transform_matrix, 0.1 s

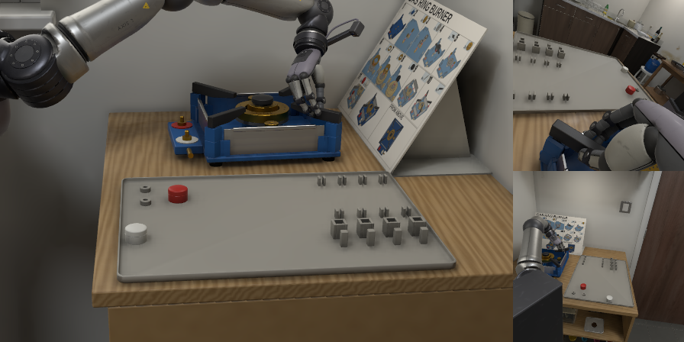R 334 -581 93, -14 -36 -92, -96 29 3, 8, tips 12 28 104, 20 48 106, 6 49 105, -8 36 47. Base. Camera -1128 -1010 549, 88 33 -36, 36 -93 2
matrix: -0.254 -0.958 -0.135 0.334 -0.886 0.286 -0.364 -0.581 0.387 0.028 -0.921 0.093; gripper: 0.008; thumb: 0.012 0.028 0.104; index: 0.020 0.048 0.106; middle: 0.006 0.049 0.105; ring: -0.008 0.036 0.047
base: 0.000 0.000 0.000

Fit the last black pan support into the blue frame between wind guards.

matrix: -0.254 -0.958 -0.135 0.334 -0.886 0.287 -0.364 -0.581 0.388 0.027 -0.921 0.094; gripper: 0.011; thumb: 0.012 0.026 0.104; index: 0.020 0.050 0.106; middle: 0.006 0.051 0.105
